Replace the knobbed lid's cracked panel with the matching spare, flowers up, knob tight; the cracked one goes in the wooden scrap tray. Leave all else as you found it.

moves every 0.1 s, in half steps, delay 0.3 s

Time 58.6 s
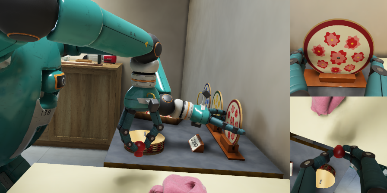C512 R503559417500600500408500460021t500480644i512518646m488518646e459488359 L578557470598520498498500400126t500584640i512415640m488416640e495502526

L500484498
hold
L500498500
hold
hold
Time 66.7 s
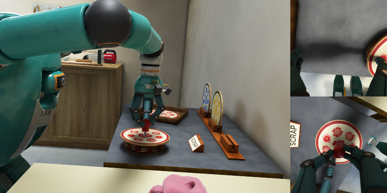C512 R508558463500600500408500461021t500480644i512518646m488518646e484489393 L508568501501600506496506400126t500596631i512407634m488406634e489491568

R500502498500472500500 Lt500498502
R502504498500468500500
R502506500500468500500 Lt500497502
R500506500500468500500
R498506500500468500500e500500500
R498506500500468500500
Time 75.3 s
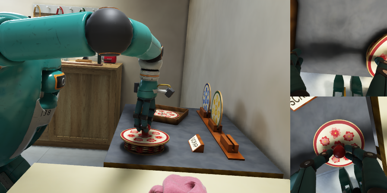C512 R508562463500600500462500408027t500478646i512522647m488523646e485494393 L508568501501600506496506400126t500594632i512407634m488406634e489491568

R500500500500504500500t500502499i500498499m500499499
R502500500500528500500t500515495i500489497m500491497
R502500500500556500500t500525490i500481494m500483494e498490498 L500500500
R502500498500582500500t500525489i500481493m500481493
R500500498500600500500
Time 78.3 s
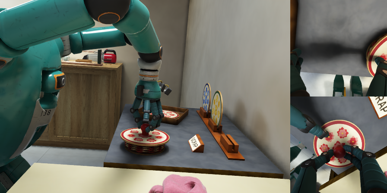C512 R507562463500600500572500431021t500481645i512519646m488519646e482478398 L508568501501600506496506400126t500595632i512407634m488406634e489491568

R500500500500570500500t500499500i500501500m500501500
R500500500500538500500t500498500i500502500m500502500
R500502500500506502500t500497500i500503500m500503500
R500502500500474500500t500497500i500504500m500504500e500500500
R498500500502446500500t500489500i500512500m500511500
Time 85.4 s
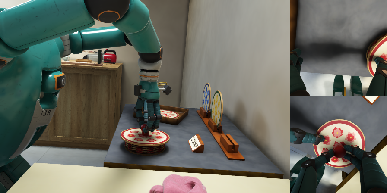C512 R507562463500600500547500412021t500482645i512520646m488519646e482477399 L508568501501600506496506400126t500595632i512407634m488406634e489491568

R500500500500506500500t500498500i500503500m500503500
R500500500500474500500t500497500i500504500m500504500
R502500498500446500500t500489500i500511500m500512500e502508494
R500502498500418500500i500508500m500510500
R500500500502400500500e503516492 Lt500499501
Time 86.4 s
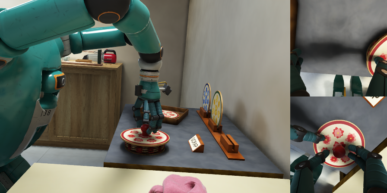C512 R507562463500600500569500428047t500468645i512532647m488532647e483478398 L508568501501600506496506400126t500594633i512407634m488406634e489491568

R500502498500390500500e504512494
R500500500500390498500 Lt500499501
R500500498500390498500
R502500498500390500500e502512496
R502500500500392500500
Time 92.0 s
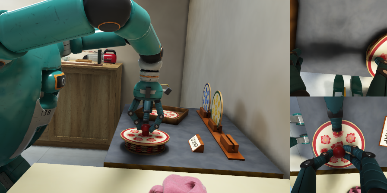C512 R507562463500600500599500486021t500480645i512519646m488518646e483481397 L508568501501600507496507400126t500594632i512407634m488406634e488491568

R502500500500610502500
R502500500500606502500t500524489i500480492m500481492
R502500500500590502500t500508497i500493498m500493498 Lt500499502
R500500500500570500500t500499500i500501500m500501500
R500500500500538500500t500498500i500502500m500502500e497486508
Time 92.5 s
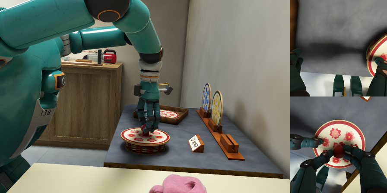C512 R508563463500600500538500408021t500480645i512519646m488518646e482477399 L508568501501600506496506400126t500595632i512407634m488406634e488491568

R500500502500508500500t500498500i500503500m500503500 Lt500498501
R500500500500480500500t500497500i500504500m500504500
R500498500500456500500t500489500i500512500m500513500
R498500500500430500500t500491500i500510500m500511500
R498500500500410500500i500507500
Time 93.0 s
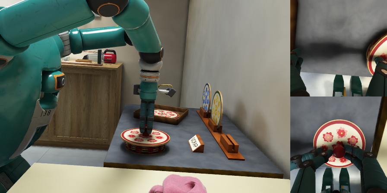C512 R508562463500600500500500400028t500477645i512522647m488521646e482474401 L508568501501600506496506400126t500595633i512407634m488406634e489491568

R500500500500400500500i500502500e503516492
R500500498500398500500
R500500498502398500500e501512490
R500500498502398500500
R500500500500398498500
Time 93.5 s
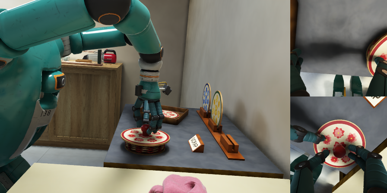C512 R507562463500600500569500428047t500468645i512532647m488532647e483478399 L508568501501600506496506400126t500595632i512407634m488406634e489491568

R500502498500398498500e504514494
R500500500500396500500
R500500498500396500500
R502500498502398500500e502512496 Lt500498501
R502500500502398500500
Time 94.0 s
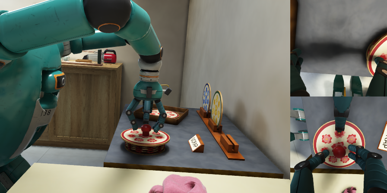C512 R507562463500600500599500517048t500467645i512532647m488532647e483482396 L508568501501600506496506400126t500595632i512407634m488406634e488491568

R500500500500398500500
R500502498500398498500t500503501i500496500m500496500e502510498
R502500500502398498500t500504501i500495500m500495500
R502500500500402500500t500504500i500495500m500495500
R502500500500420500500t500505500i500495500m500495500e502506504
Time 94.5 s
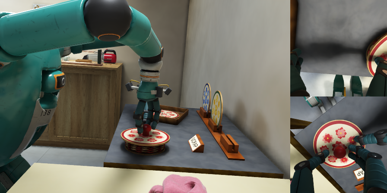C512 R508562462500600500541500591048t500468645i512532647m488532647e484486395 L508568501501600506496506400126t500594632i512407634m488406634e488491568

R502500502500442500500t500506500i500495500m500495500
R500500502500468500500i500495500m500495500
R500502500t500505500i500495500m500495500
Rt500505500i500495500m500495500
Rt500505500i500495500m500495500
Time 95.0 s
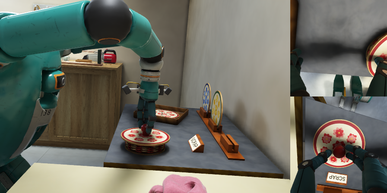C512 R508562463500600500470500595033t500475646i512524647m488525647e484488394 L508568501501600506496506400126t500594632i512407634m488406634e488491568

Rt500501500i500499500m500499500
Rt500513495i500490497m500491497
R500500500500504500500t500525488i500481492m500481492
R500500500500526500500t500533482i500474488m500474489
R500500500500552500500t500531483
R500500500500580500500t500531483e498488502
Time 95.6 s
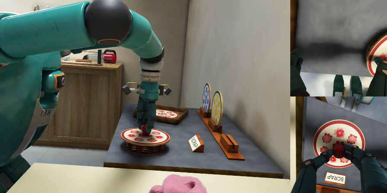C512 R508562462500600500469500595023t500480645i512520647m488520647e484488394 L508568501501600506496506400126t500594632i512407634m488406634e488491568

R498500500500600500500i500475489
R498498502498608500500
R500500502498608502500e498484506
R500500502500610502500 Lt500499502
R500500500500610500500
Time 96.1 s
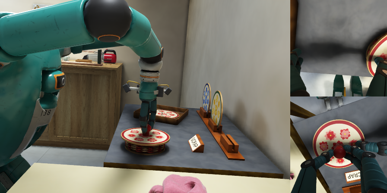C512 R508563463500600500535500594021t500481645i512519646m488519646e484486394 L508568501501600506496506400126t500594632i512407634m488406634e488491568

R500500500500610500500e498484506
R500498502498610502500 Lt500499501
R500498502498610502500
R502500500500610500500e497482508
R502500500500610500500
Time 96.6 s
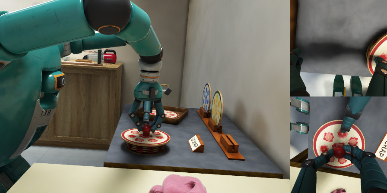C512 R508563463500600500599500517021t500481645i512519646m488519646e483483396 L508568501501600506496506400126t500595633i512407634m488406634e489491568

R502500500500610502500 Lt500498500
R502500500500608502500e497484508
R502498500500606502500t500524489i500481493m500481493
R500498500500590500500t500509497i500493498m500493498
R500500500500568500500t500499500i500501500m500501500
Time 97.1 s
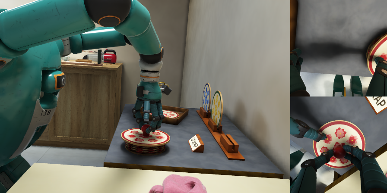C512 R508563463500600500564500423021t500481645i512519646m488519646e483479398 L508568501501600506496506400126t500595632i512407634m488406634e488491568

R500500500500536500500t500498500i500502500m500502500
R500498500500506500500t500498500i500503500m500503500
R498498500500476500500t500497500i500504500m500504500 Lt500498502
R498498500502450500500t500489500i500511500m500510500e500502496
R498500500500424500500t500490500i500509500
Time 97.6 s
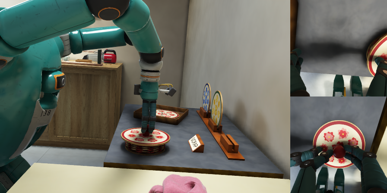C512 R508562463500600500508500400026t500478645i512521646m488521646e482476400 L508568501501600506496506400126t500595632i512407634m488406634e489491568

R500500500500402500500i500507500
R500502498500392500500 L500500500
R500500498500390500500e501512492 L500494500
R500500498500390500500 L500488506
R500498500502392500500 L501482512
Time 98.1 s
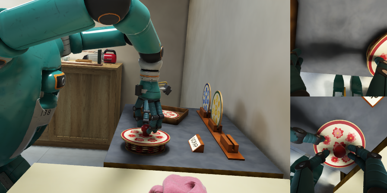C512 R508562463500600500568500427047t500468645i512531647m488531646e483478399 L508568501501600506496506400126t500595632i512407634m488406634e488491568

R500500498502392500500e503512492 L502476520t500501500
R500502498500390498500 L502474528t500501499
R500500500500390498500 L500478528t500501499
R500500500500390500500e501514492 L500484522
R502500498500392500500 L501492512
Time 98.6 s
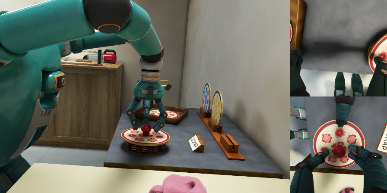C512 R508562463500600500598500521048t500467645i512532647m488532646e483482396 L508564505501600507496507400126t500594633i512407634m488406634e487489570

R502500498500390500500e502512496
R502500500500390500500
R502500500502390498500e502510500
R502502500502392498500
R502500500500392500500t500504500i500496500m500496500
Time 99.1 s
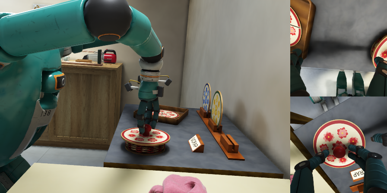C512 R508562462500600500531500595048t500467645i512532647m488532646e484486395 L508561509501600507496507400126t500594632i512407634m488406634e485488575

R502500500500390500500t500505500i500495500m500495500e502510500
R502500502500394498500i500495500
R500500502500412498500t500505500i500495500m500495500
R500502502500436500500t500505500i500495500m500495500
R500500500500466500500t500505500i500495500
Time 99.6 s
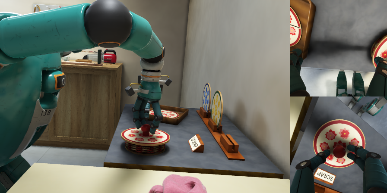C512 R509562462500600500434500575041t500471645i512528647m488528646e484489394 L508561509501600507496507400126t500594632i512407634m488406634e485487574

R500500500500488500500t500505500i500495500m500496500
Rt500505500i500495500m500496500
Rt500505500i500495500m500496500
Rt500499500i500501500m500496500
Rt500501500i500498500m500499500
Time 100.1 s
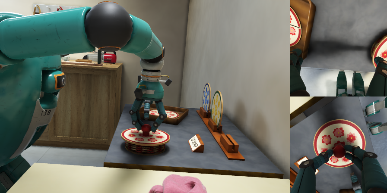C512 R509562463500600500409500543027t500478645i512522647m488522646e484491394 L508561509501600507496507400126t500594632i512407634m488406634e485487574

Rt500514495i500489496m500491497
R500504500t500526488i500480492m500483493
R500506500500504500500t500524489
R498504500500524500500i500481493m500483494e498492498
R498504498500548500500t500526488i500479492m500481493
R498504498500574502500t500529485i500476490m500478491
R498504498500596502500t500526488i500479492m500481493e500494504
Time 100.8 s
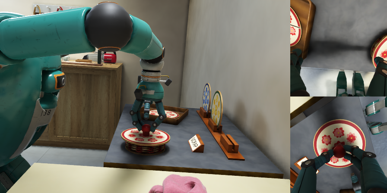C512 R509562463500600500410500544021t500481645i512520646m488519646e485491394 L508561509501600507496507400126t500594632i512407634m488406634e485487574

R498504498498606502500t500528486i500476491m500479492
R498504498498608500500t500531483i500474489m500476490e498486502
R498504500500608500500
R498504500500608502500
R500504500500608502500e498488502
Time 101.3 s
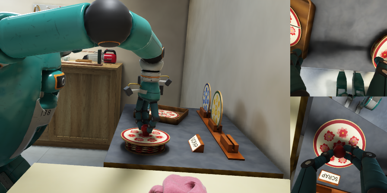C512 R508563462500600500462500593021t500481645i512520646m488519646e484489394 L508561509501600507496507400126t500594632i512407634m488406634e485487574

R500504500498608500500 Le500496498
R500504500498610500500
R500504500500610502500
R498504500500608502500t500528486i500476491m500479492
R500504502500606502500t500531484i500474489m500476490e501486508
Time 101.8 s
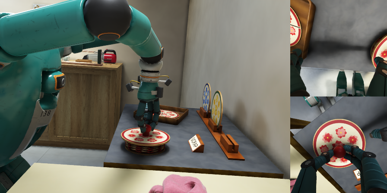C512 R508563462500600500559500581021t500481644i512519646m488519646e484485395 L508561509501600507496507400126t500594632i512407634m488406634e485487574

R500504502498606502500
R500504500498608502500
R500506500500608502500e499488508
R500506500500608502500
R502506500500608502500
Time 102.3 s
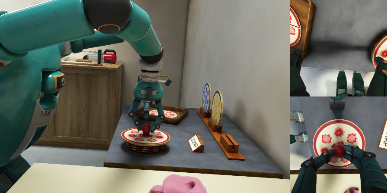C512 R508563463500600500600500492021t500481645i512519646m488519646e483482397 L508561509501600507496507400126t500594632i512407634m488406634e485487574

R502506500500604502500e499488510
R502506500498584502500
R500506500500560500500
R500506500500534500500
R500506498500512502500
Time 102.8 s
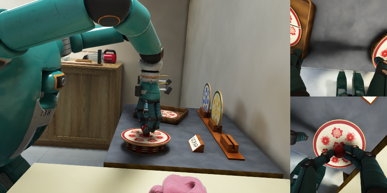C512 R508563463500600500546500411021t500481645i512519646m488519646e483478399 L508561509501600507496507400126t500594632i512407634m488406634e485487574

hold
hold
R498502498t500516494i500486496m500487496
R498498498t500499500i500499500m500499500
R500498500t500499500i500501500m500501500 L498494502
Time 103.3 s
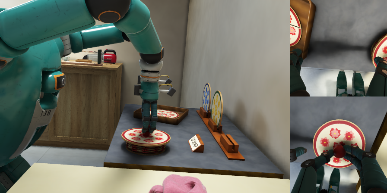C512 R508563463500600500519500402021t500481645i512519646m488519646e483477400 L508561509501600507496507400126t500594632i512407634m488406634e485487574

R500496500t500498500i500503500m500503500 L494484504
R500484500t500498500i500504500m500504500 L489470509
R500468498t500492500i500508500m500508500 L483460513
R495452490t500483500i500516500m500516500 L479450514e479470520
R490440479t500482500i500517500m500517500 L477446516e477468520
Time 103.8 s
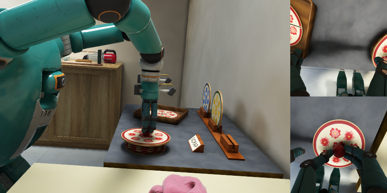C512 R508562463500600500519500402026t500478645i512521646m488521646e482477399 L508559509501600507496507400126t500594632i512407634m488406634e484486575

R483436461i500512500 L481452513e481476515
R476436446 L485466509500500502500e487486511
R474442442 L490478507e490488507
R474454448 L496488502
R481470461
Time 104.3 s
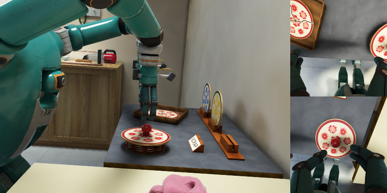C512 R506549458500600500519500402061t500460645i512539647m488538646e477470393 L502546513501600507496507400126t500594632i512407634m488406634e479480580

R490482477
hold
R500498498
hold
hold
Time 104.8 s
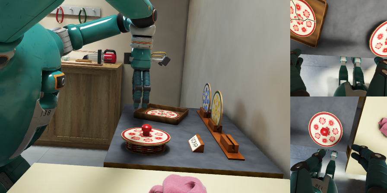C512 R500538446500600500519501402065t500458645i512540647m488540646e468466381 L501543514500600507496507400126t500594632i512407634m488406634e477478581

R500502500
hold
hold
hold
hold
hold
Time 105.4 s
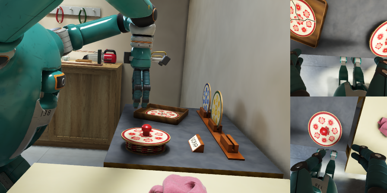C512 R500538446500600500519500402065t500458645i512540647m488540646e468466380 L501543514500600507496507400126t500594632i512407634m488406634e477478581

hold
hold
hold
hold
hold
